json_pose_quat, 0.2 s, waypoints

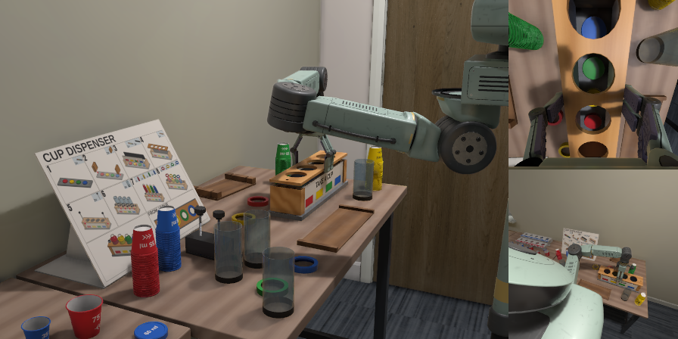R 644 -250 101, 0 0 -100, -100 4 0, 89. Base. Camera 125 1189 507, 42 -87 -26, -90 -44 -1
{"arm": {"position": [0.644, -0.250, 0.101], "rotation": [0.002, 0.694, -0.719, 0.000], "gripper": 0.089}, "base": [0.000, 0.000, 0.000]}

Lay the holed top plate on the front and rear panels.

{"arm": {"position": [0.643, -0.248, 0.089], "rotation": [0.003, 0.695, -0.719, 0.000], "gripper": 0.079}, "base": [-0.001, 0.000, -0.001]}
